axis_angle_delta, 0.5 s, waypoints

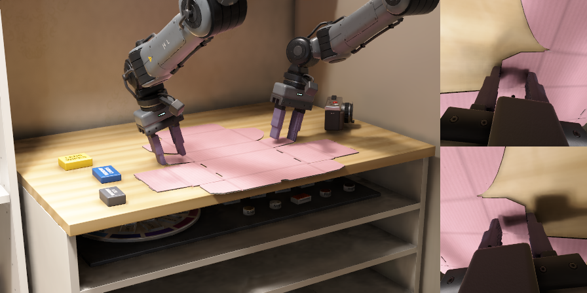R 511 -155 21, 1 27 -96, -2 -96 -27, 41. L 518 151 21, -1 -28 -96, -2 -96 28, 41. Base. Camera -919 840 527, 83 -47 -29, -50 -87 -1

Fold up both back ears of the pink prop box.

right position: 0.0 2.7 3.6; rotation: 1.00 -0.04 0.02 9.1; gripper: 4.0
left position: -0.2 -2.7 3.6; rotation: -1.00 0.06 -0.05 8.8; gripper: 4.0
base: 0.0 0.0 0.0
